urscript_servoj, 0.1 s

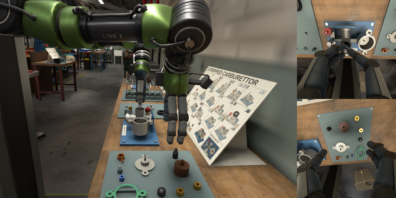R joints 14 4 89 40 -101 81, 480 -248 147, 0 0 -100, 0 -100 0, 99, tips 0 -59 145, 12 57 147, -12 57 147. L joints -23 -3 95 37 -80 107, 410 12 135, 0 3 -100, -7 -100 -3, 3, tips 0 11 145, 12 -9 147, -12 -10 147. Torso joints 826. Base. Camera 388 -641 331, 8 96 -28, 100 -7 6
servoj([0.2394, 0.0749, 1.5490, 0.6899, -1.7621, 1.4155]) # right
rq_move(55) # right
set_thumb([0.000, -0.059, 0.145]) # right
set_index([0.012, 0.057, 0.147]) # right
set_middle([-0.012, 0.057, 0.147]) # right
servoj([-0.4072, -0.0495, 1.6585, 0.6412, -1.3941, 1.8596]) # left
rq_move(248) # left
set_thumb([0.000, 0.011, 0.145]) # left
set_index([0.012, -0.009, 0.147]) # left
set_middle([-0.012, -0.010, 0.147]) # left
set_torso([0.826])
set_base([0.000, 0.000, 0.0000])

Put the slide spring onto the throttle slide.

rq_move(54) # right
set_index([0.012, 0.058, 0.146]) # right
set_middle([-0.012, 0.058, 0.146]) # right
servoj([-0.4086, -0.0466, 1.6246, 0.6443, -1.3685, 1.8415]) # left
rq_move(255) # left
set_thumb([0.000, 0.006, 0.143]) # left
set_index([0.012, -0.006, 0.145]) # left
set_middle([-0.012, -0.005, 0.145]) # left
set_base([0.000, 0.000, 0.0002])
